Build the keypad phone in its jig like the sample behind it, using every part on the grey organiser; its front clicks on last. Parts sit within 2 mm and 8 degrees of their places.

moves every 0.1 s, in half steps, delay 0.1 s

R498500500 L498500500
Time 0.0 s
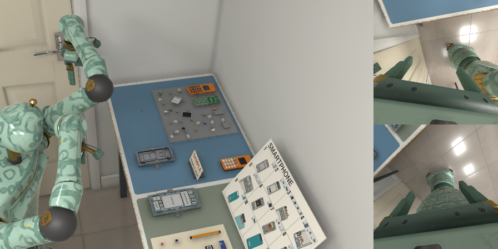C544 R435804500500600500490500401110e439766429 L417799622501600500490500400110e448761559

R498496500 L498496500
R498488500e492486500 L498488500e499494504
R496478501e486472499 L496480501e499488506
R494468501500500498500e482462498 L494472501500500498500e497480503
R496462499e478456497 L496464499e494474501
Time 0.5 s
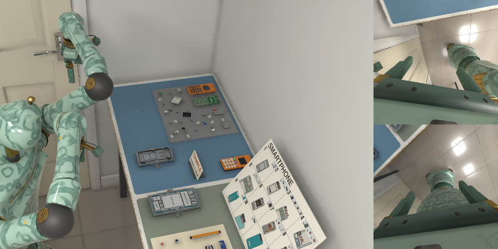C544 R435800500501600500490500401110e436761429 L416794622501600500490500400110e448758560

R498456500e476452499 L498454500e488468499
R498448500e475450502 L498448500e484462498
R498450500e477452501 L498450502e484462498
R498458500e479456501 L498456500e488466499
R500464500e484460500 L498464500e490470498
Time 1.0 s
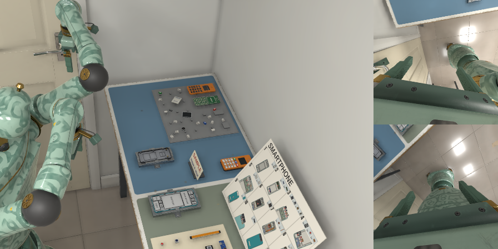C544 R434786500501600500490500401110e429747429 L416780622501600500490500401110e444748559

R500464500e483460502 L500464500e490468498
R498462500e483458502 L500462500e490466498
R498456500e481456502 L498456500e488464499
R500462500e485460503 L498460500e490466500
R500462500e485460503 L500462500e490466498
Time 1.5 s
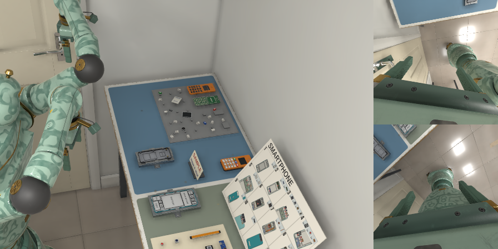C544 R434775500501600500490500401110e425736429 L416770622501600500490500400110e441739558

R500462500e485458503 L500462500e490466498
R498460500e485458503 L498460500e490464498
R498456500e485456503 L498456500e488462497
R498456500e485456503 L500456500e488462497
R500458500e485456503 L500458500e490462498
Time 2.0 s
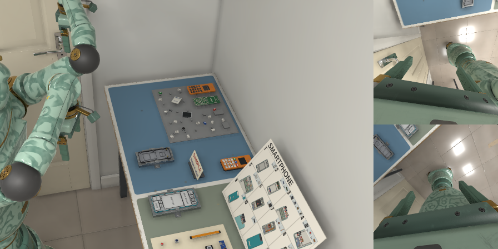C544 R434763500501600500490500401110e420724430 L416758622501600500490500400110e438729558

R500458500e487456503 L500458500e490464498
R500460500e487458503 L500460500e492464498
R500460498e487458503 L500458500e490464498
R500462498e489460504 L500460500e492466498
R500460500e489460504 L500460500e492464498
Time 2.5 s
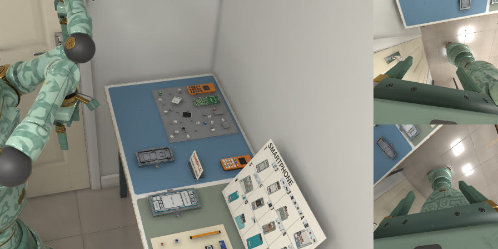C544 R435753500501600500490500401110e417712431 L416748622501600500490500401110e435719557

R500460500e489458504 L500460500e492464498
R500462500e491460504 L500462500e494466499
R500464500e491462504 L500464498e496468499
R500470498e493464503 L502470498e498472500
R500478498e496472501 L502476500e500478500
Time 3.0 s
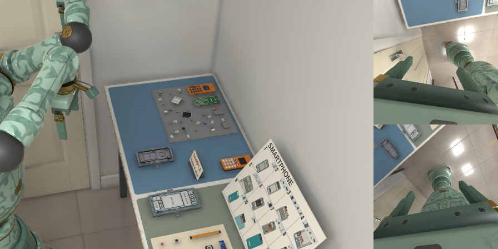C544 R435743500501600500490500401110e414701431 L417738622501600500490500401110e434710557

R500488500500500502500e500484502 L500486500e500490500
L500496500500500502500e500496500
hold
hold
hold
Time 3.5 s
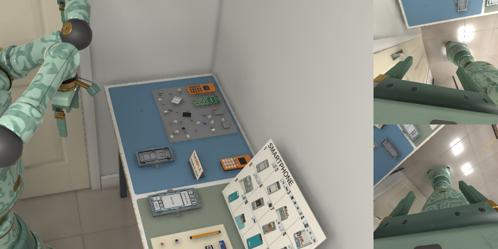C544 R435742500500600500490500401110e414699432 L417736622500600500490500401110e434708557

hold
B501502499
R500498500 B505507497
B509513494
B512518491
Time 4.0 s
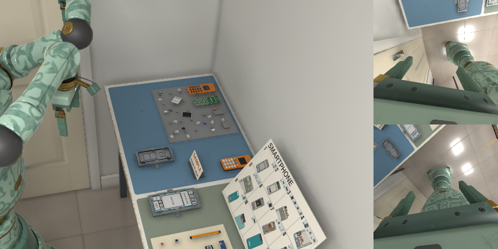C544 R438742502500600500489500401110e416699434 L421736624500600500489500401110e437708559

B515523489
B519528486
B522532484
B524535483
B526538482
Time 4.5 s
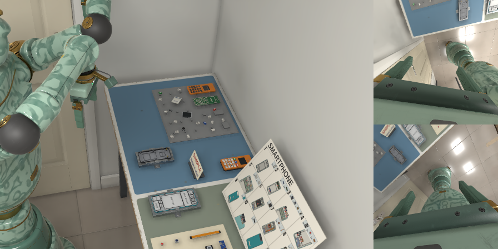C544 R450742511500600500484500401110e424699445 L439736634500600500484500401110e452708569

B527539481
B528540480
B528540480
B527540481
B526539482
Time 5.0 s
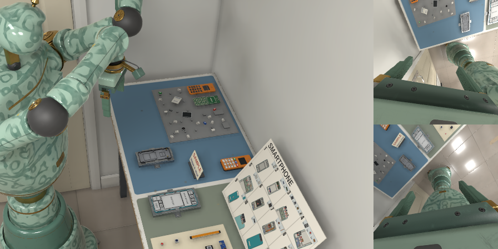C544 R470742525500600500475500403110e437699459 L470736649500600500475500403110e475708581

B525537482
B523533484
B520529486
B517525488
B514521490
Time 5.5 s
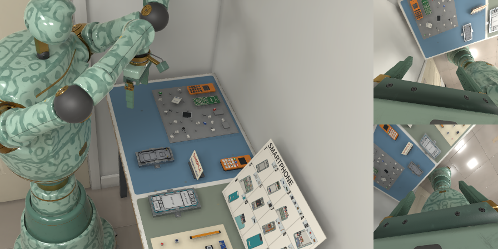C544 R483742533500600500470500404110e449699470 L489736656500600500470500404110e493708589

B510515492
B506509495
B503504498
hold
hold
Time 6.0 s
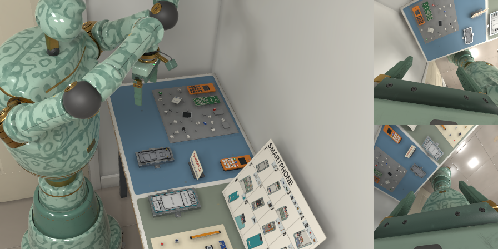C544 R487742535500600500469500405110e452699473 L495736658500600500469500405110e498708591

hold
hold
hold
hold
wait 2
L500502502500498500500
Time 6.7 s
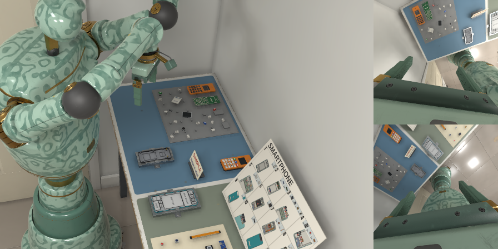C544 R487742535500600500469500405110e452699473 L495736658500600500469500405110e498708591

L499506504502496502500
L497510503501496504500
L497512505501494504500
L498514510503492505500
L497518512503490505500
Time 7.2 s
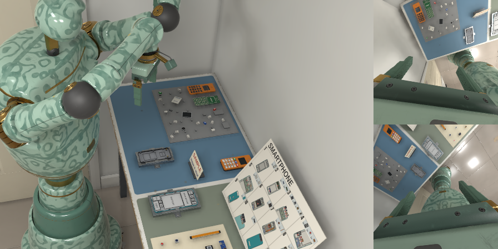C544 R487742535500600500469500405110e452699473 L495739660496600501474500403110e501712593

L495522511503490507500
L493524513505488507500
L493526515506486510500
L490528516508484510500e519540508
L487532520510482510500e519544508
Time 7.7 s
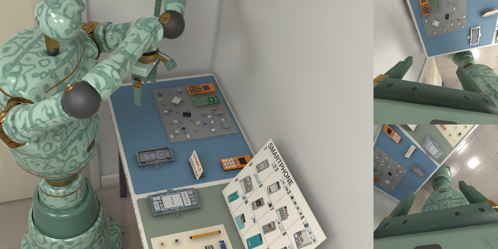C544 R487742535500600500469500405110e452699473 L494746663489599504485503401110e506722595

L485532521510482510500
L482530523511482513500
L478532526513478513500
L475532527516478512500
L471530528517478514500
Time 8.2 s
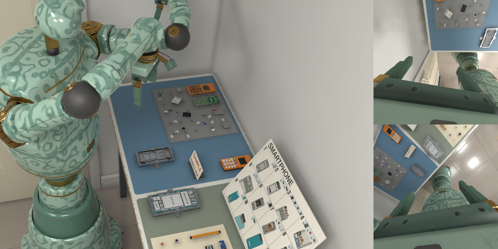C544 R487742535500600500469500405110e452699473 L488756670475596513505515401110e511739601

L466526531519476515500e510570529
L464522533524476514500e504570526
L461520534525476514500
L457514535529476515500
L453508536531476515500
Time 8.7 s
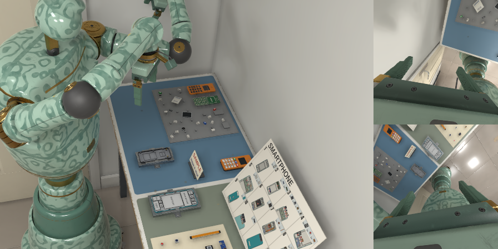C544 R487742535500600500469500405110e452699473 L479762679459588525522536409110e512760610

L453502536533478516500e484580543
L451494534537480517500e476582544
L449484533541480518500e468584548
L451476534545482517500e461580555
L454466530547486517500e452576557
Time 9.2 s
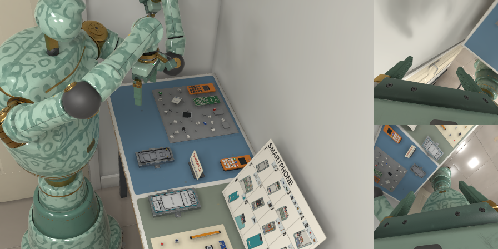C544 R487742535500600500469500405110e452699473 L464759690438564545530573438110e504783624

L457456527549488518500e445570559
L462448524551490518500
L469440518555496519500
L479432512557500519500
L490424506557504519500
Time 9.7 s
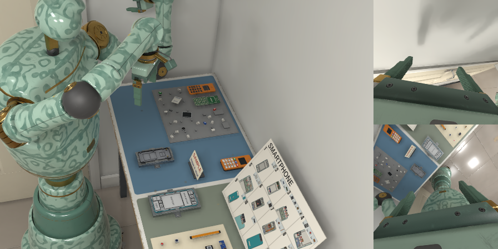C544 R487742535500600500469500405110e452699473 L455746695427528562520596480110e487800642

L500420500559510522500
L512418491559514522500
L527416482558520524500
L540416470557524528500
L553408455559524538500e424484563
